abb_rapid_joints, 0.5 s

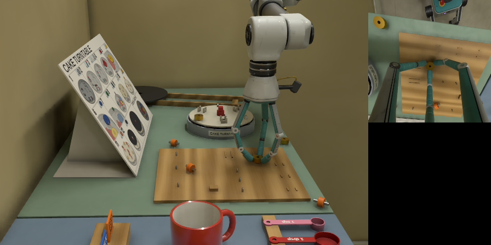R joints 65 66 -89 136 65 -82 27, 393 -238 23, 0 1 -100, 71 71 1, 22, tips 0 -16 199, 15 9 198, -15 9 199. Torso joints 410. Base. Camera 910 558 459, -36 -87 -35, -92 38 -1
MoveAbsJ [64.6,65.7,-89.2,136.5,65.5,-82.0,27.4], vmax, fine, tool0;
g_MoveTo 21.9;
Set_thumb [0.0,-16.4,198.6];
Set_index [15.5,9.0,198.5];
Set_middle [-15.2,9.0,198.6];
Set_torso [410.1];
Set_base [0.0,0.0,0.0];

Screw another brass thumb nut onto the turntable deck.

MoveAbsJ [66.4,66.7,-87.6,137.9,68.3,-83.7,27.3], vmax, fine, tool0;
g_MoveTo 5.0;
Set_thumb [0.0,-7.6,196.8];
Set_index [3.0,1.7,194.8];
Set_middle [-3.3,2.4,194.9];
Set_base [0.1,-0.1,0.0];
